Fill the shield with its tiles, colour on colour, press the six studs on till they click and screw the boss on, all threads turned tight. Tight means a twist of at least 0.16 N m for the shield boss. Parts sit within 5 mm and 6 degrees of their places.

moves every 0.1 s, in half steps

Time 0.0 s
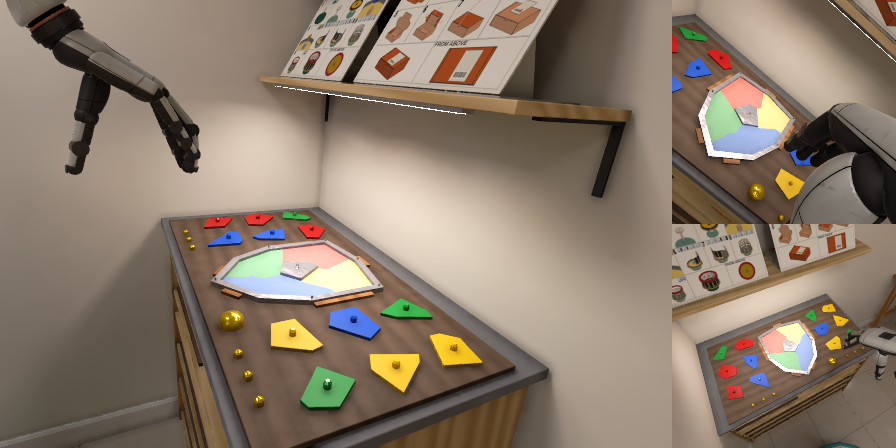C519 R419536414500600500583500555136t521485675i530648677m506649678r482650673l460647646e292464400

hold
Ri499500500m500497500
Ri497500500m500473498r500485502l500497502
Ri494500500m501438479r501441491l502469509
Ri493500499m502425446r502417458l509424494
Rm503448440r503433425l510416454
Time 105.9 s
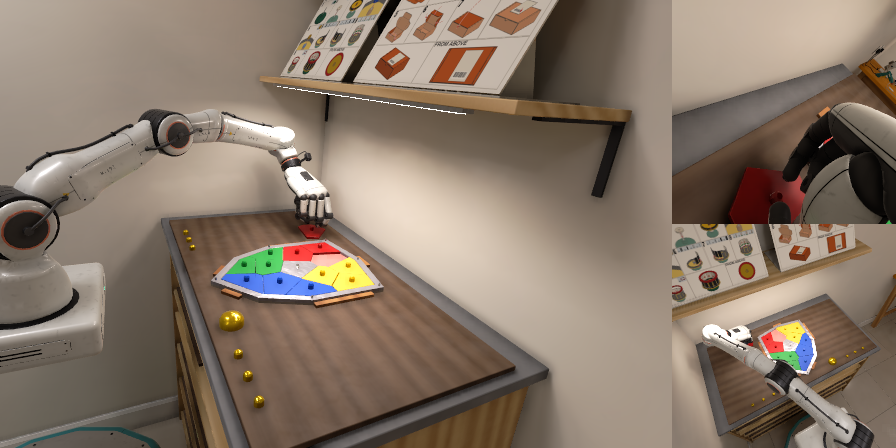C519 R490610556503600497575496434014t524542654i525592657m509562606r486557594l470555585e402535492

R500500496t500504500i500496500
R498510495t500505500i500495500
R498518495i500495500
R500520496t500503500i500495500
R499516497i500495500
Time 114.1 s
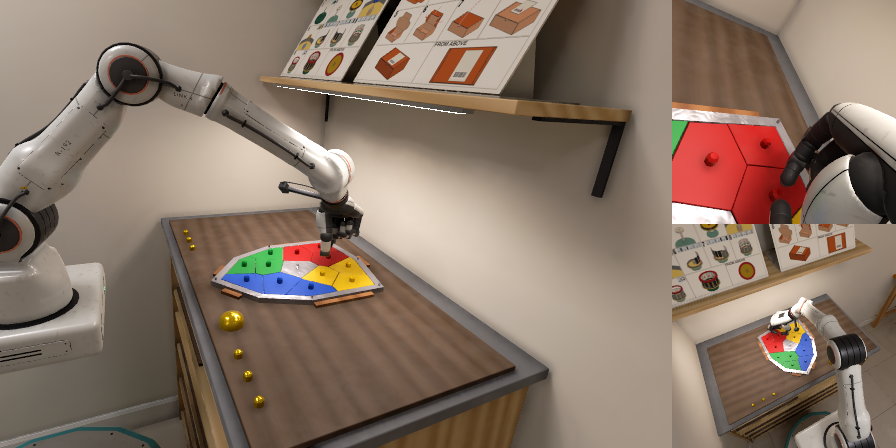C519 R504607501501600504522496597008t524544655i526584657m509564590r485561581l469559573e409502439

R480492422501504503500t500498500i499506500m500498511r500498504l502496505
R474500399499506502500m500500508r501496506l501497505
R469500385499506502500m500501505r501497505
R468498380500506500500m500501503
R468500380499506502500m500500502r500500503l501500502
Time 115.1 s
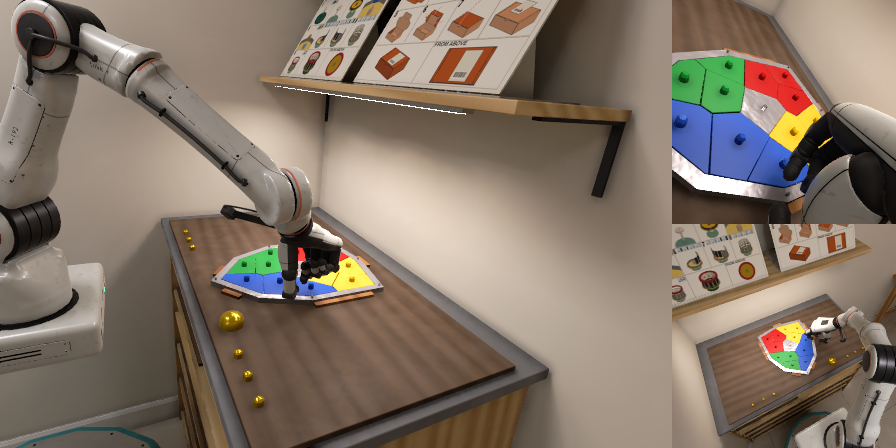C519 R489605443502600506534494594015t524540655i524593657m509562605r486557594l470555584e393491419

R467500377496506503500
R468500380496506503500
R468500380498508504500
R467502377498508504500
R469506378497506501500
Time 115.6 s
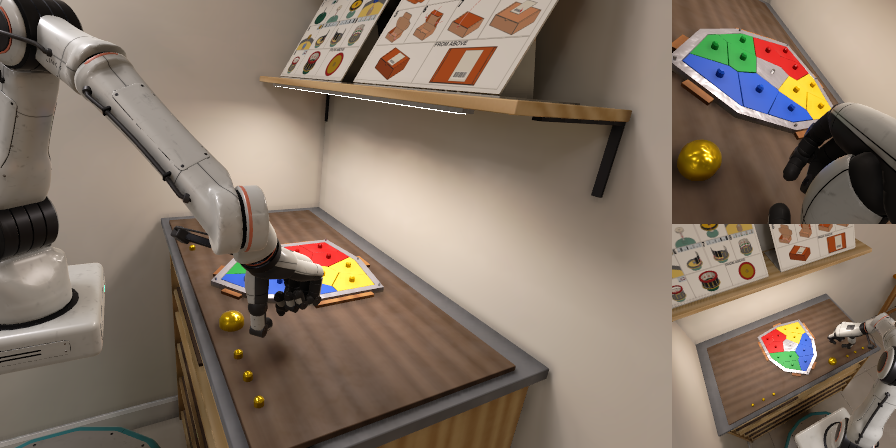C519 R480606407502600505541494591015t524540655i524593657m509562605r486557594l470555585e389491409

R471514395497504501500
R474524410496504503500
R482528434496504503500
R489524456
R496514478
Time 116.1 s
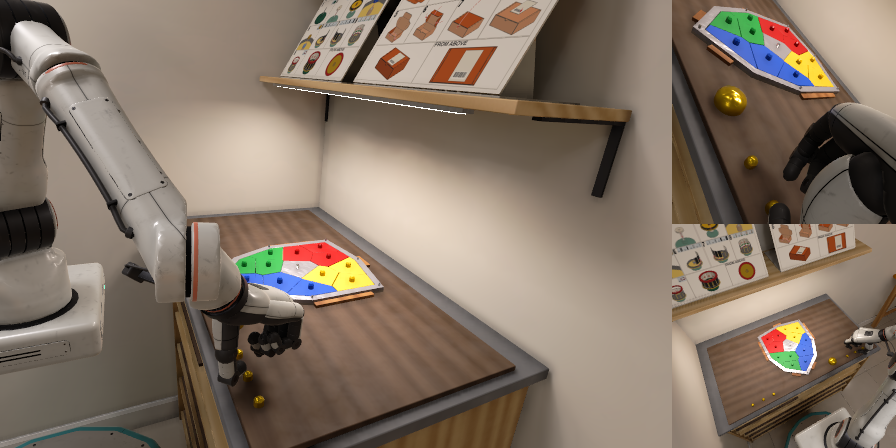C519 R474611385502600505544495590015t524540655i524593657m509562605r486557594l470555585e391494400

R498504495
hold
hold
hold
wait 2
R496498503
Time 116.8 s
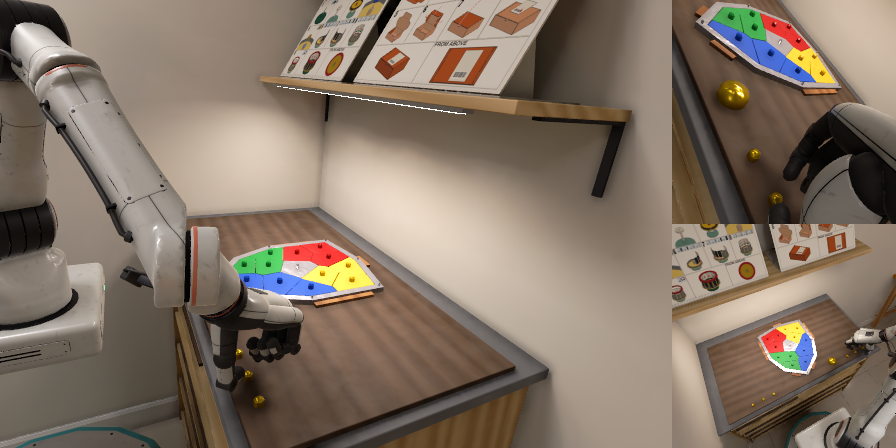C519 R474612385502600504544496590015t524540655i524593657m509562605r486557594l470555585e392494400

hold
hold
R499500502
hold
R499504502t501505500i501495500
R500514500
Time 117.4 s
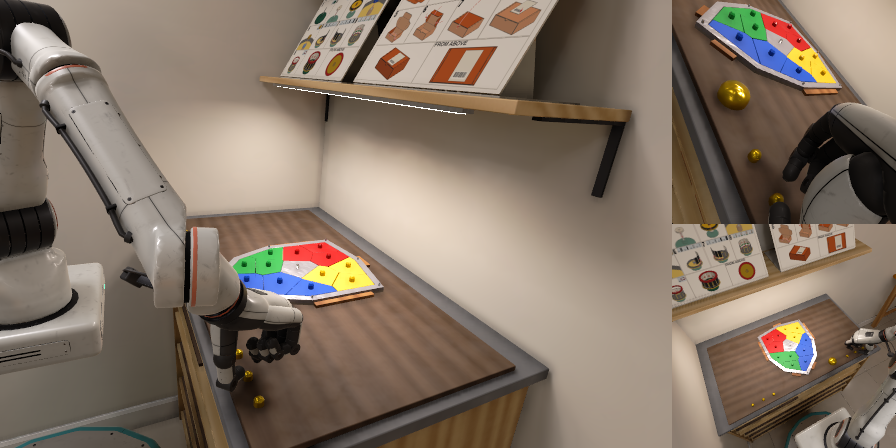C519 R474613385502600504544496590011t524543655i525590657m509562605r486557594l470555585e392494400

R498520499500502500500i500495500
R498520499t500502500i500495500
R499514502i501495500
R499508502t500502500i501494500
Rt500503500i501495500
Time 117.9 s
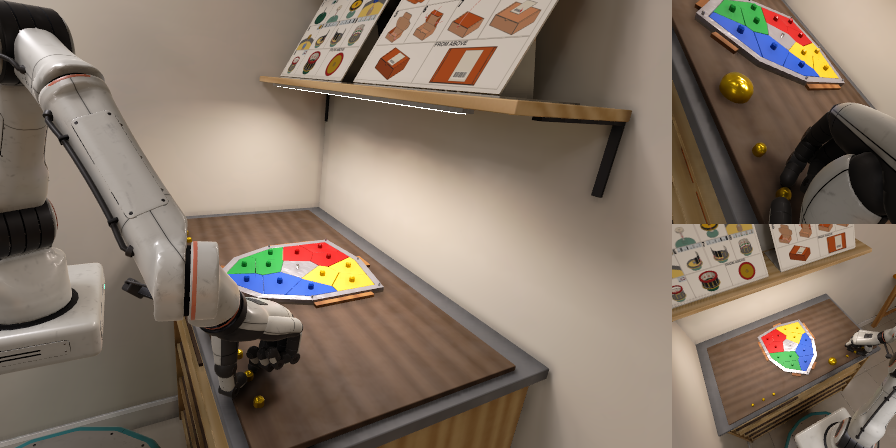C519 R474616385502600504545496589004t525547654i526582656m509562605r486557594l470555585e393495399

R498502499t500504500i500495500
Rt500499500i499500500
Rt500500499i500499499m500500498r500501498l501500498
Rm500500496r500501497l501501497
Rt500502500i500498500m500500496r500500496l501500496
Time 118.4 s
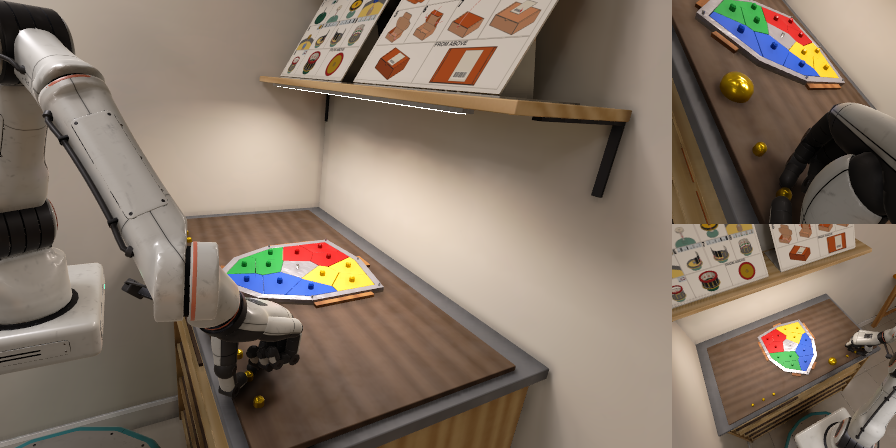C519 R474616385502600504545496589002t525547654i526581656m509562602r486557591l470556582e393496399

Rm500500496r500501496l500501497
R497496501
R497490501
R503480508
R507474522500502500500
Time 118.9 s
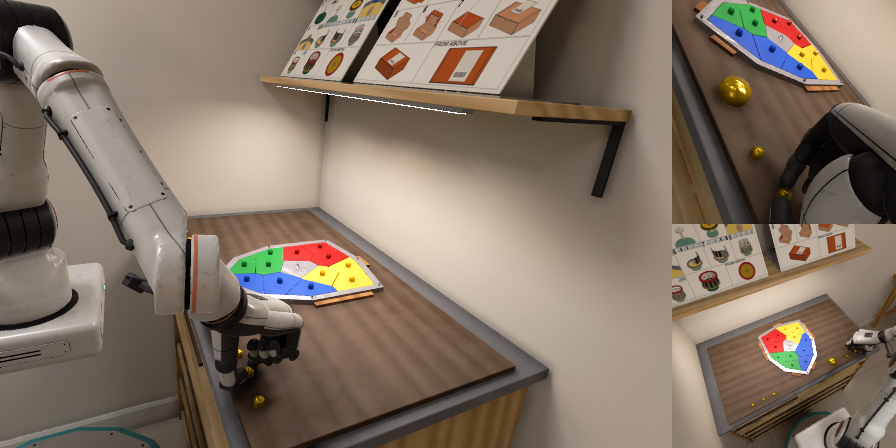C519 R474614386502600504545496589002t524548655i526581657m509562599r486558588l470557580e392495400

R516468544500506500500
R523464564500510500500
R531468584500514500500
R538476601501516498500
R542484610501518498500
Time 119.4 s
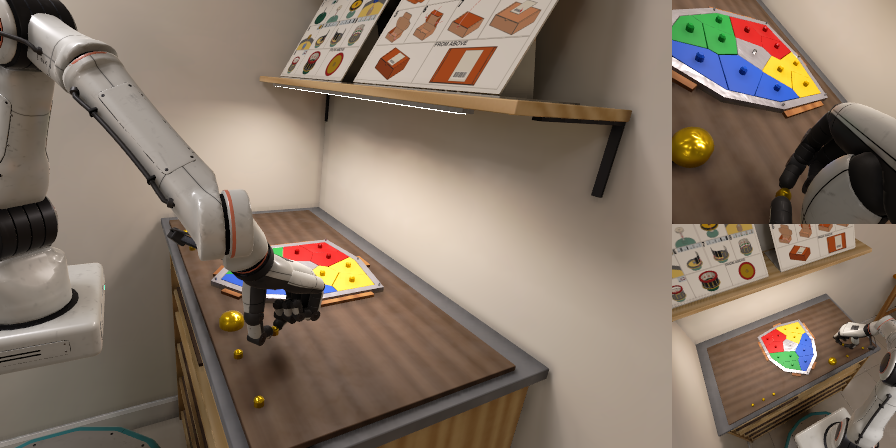C519 R483607407501600503555496583002t524548655i526581657m509562599r486558588l470557580e388491409

R542492614501518498500
R541498613501518498500
R541498613502520496500
R540502606502518496500
R532508591500514496500
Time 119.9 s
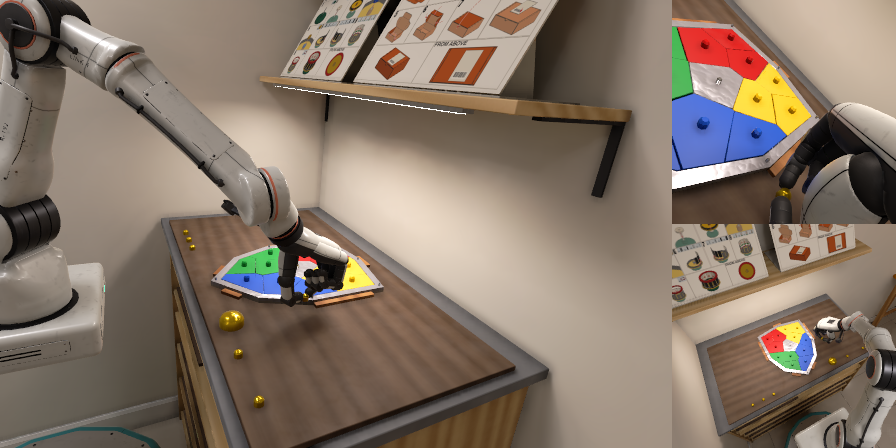C519 R494607436501600503568497573002t524548655i526581657m509562599r486558588l470557580e388489419

R526512572502512496500
R517514549502508496500
R510512528502506496500
R503506513
R499500502501500498500
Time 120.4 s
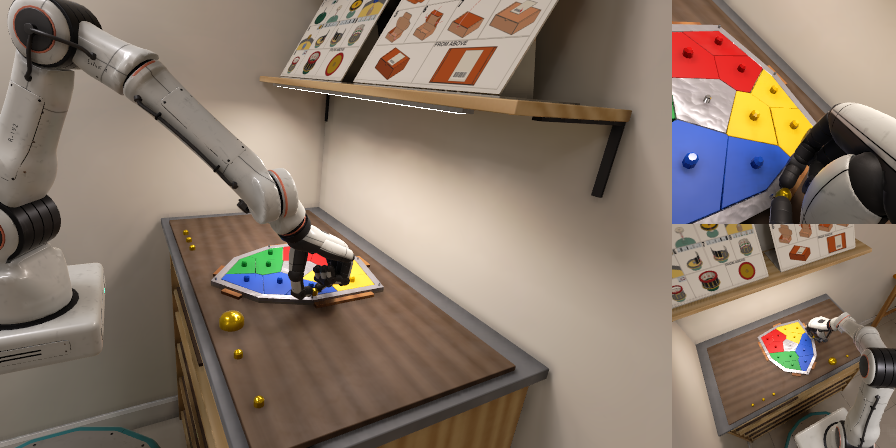C519 R498610446502600503573496569002t524548655i526581657m509562599r486558588l470557580e390490423

hold
hold
R495502504
R491504509
R492504507
R496502503
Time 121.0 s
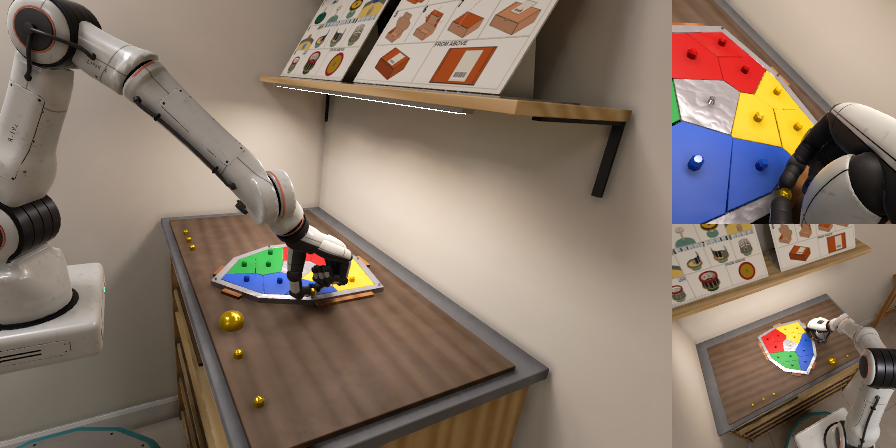C519 R497610447503600503572496569002t524548655i526581657m509562599r486558588l470557580e390490423

R498504499
R498506499
R498506499
R498506499
hold
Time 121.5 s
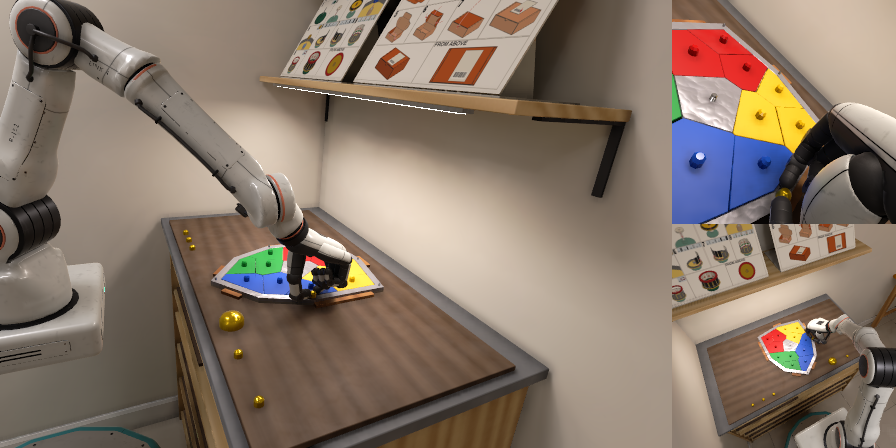C519 R497612447503600503572496569002t524548655i526581657m509562599r486558588l470557580e391490423

hold
Rt500502499i501497499m500500499r500500499l501500499
hold
hold
hold
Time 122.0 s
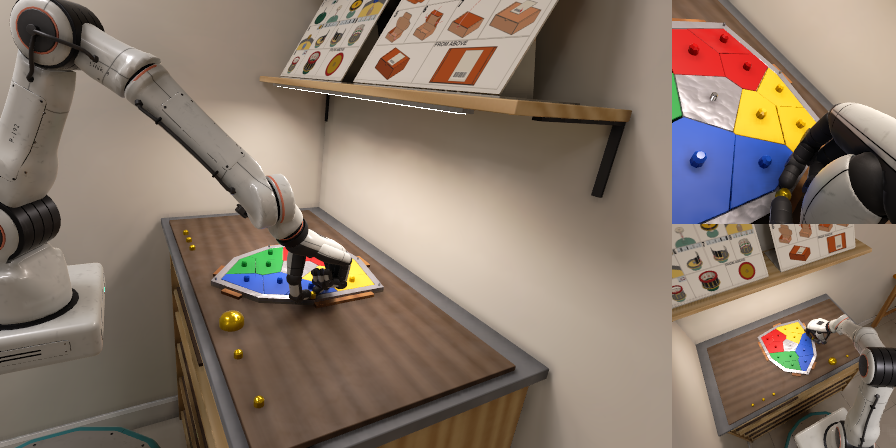C519 R497612447503600503572496569002t524548654i526580657m509562598r486558588l470557579e391490423

hold
hold
R498498499
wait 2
Rt500501500i500499500
R498496499t500499500i500499500
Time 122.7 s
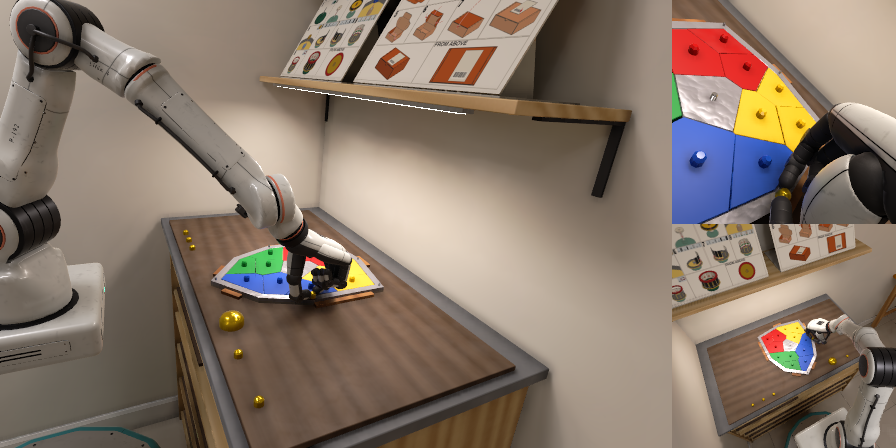C519 R497612447503600503572496569002t524548655i526580657m509562598r486558588l470557579e391490423

Ri500501500
R498494499t500498500i500502500
R499490497t500497500i500503500
R503484495t500497500i499504500
R502482496t500499500i499505499m500500503r500500503l500500502
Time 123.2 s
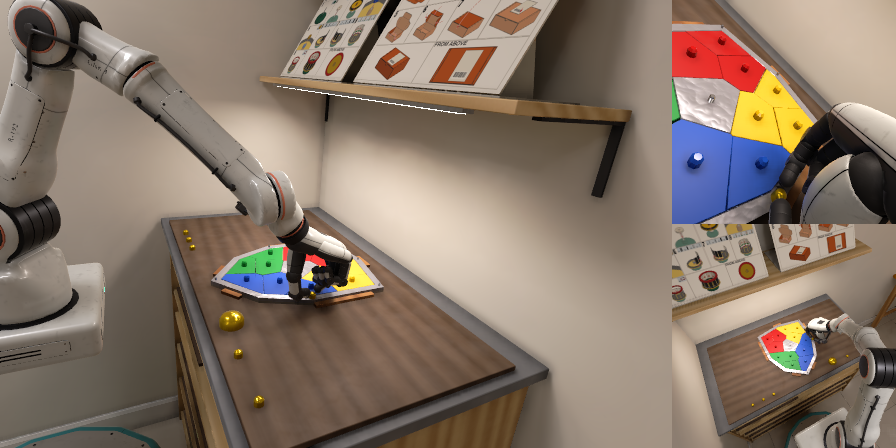C519 R497610447503600503572496569007t524545655i526584657m509562598r486558588l470557579e390490423

R499484497t500501500m500500505l500498503
R498490499t500502500m500500503r500500503l500498504
Rm500500503r500500503l500500503
Rm500500503r500500503l501500502
hold
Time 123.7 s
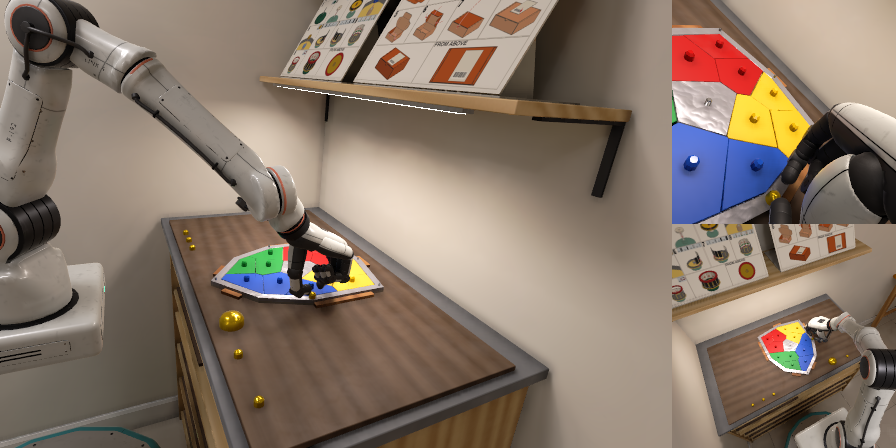C519 R497608446503600503572496569007t524546655i525587656m509561604r486558593l470556584e389489423

Rt500503500i500498500
Rt500505500i500495500
R499500502
R499500502498498499500t500503500i500495500
R497500501t500503500i501495500
